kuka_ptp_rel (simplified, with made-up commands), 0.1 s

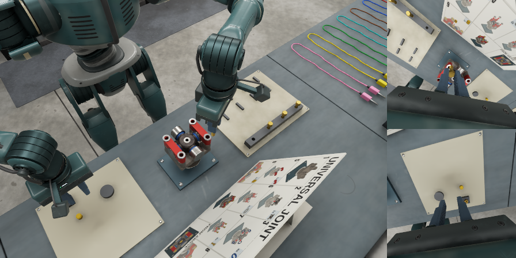R joints 104 62 -110 110 93 -81 47, 429 -291 117, 1 0 -100, 0 -100 0, 27. L joints 94 15 -81 73 -90 102 84, 523 49 213, 0 2 -100, 42 -91 -1, 14. Torso joints 429. Base. Camera 761 -211 716, -43 35 -83, 62 78 1

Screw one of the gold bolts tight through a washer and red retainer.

L: PTP_REL {A1 0.29, A2 -3.25, A3 -0.17, A4 -2.16, A5 0.01, A6 -0.04, A7 3.34}
L: GRIP(9.1)
